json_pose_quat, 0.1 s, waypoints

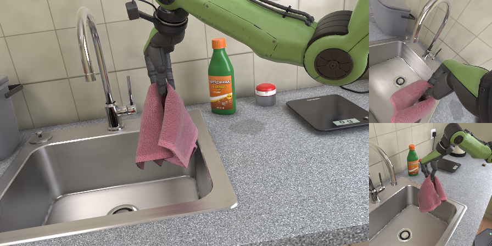R 609 -348 191, -1 12 -99, 68 -73 -9, 0, tips 15 37 125, 21 51 126, 3 49 124, -12 47 121. Camera 312 264 400, 35 -85 -40, -94 -33 -12
{"arm": {"position": [0.609, -0.348, 0.191], "rotation": [0.057, -0.930, -0.363, -0.017], "gripper": 0.000, "thumb": [0.015, 0.037, 0.125], "index": [0.021, 0.051, 0.126], "middle": [0.003, 0.049, 0.124], "ring": [-0.012, 0.047, 0.121]}}

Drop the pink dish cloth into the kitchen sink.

{"arm": {"position": [0.623, -0.330, 0.171], "rotation": [0.064, -0.920, -0.386, -0.022], "thumb": [0.022, 0.083, 0.095], "index": [0.018, 0.022, 0.110], "middle": [0.006, 0.037, 0.117]}}
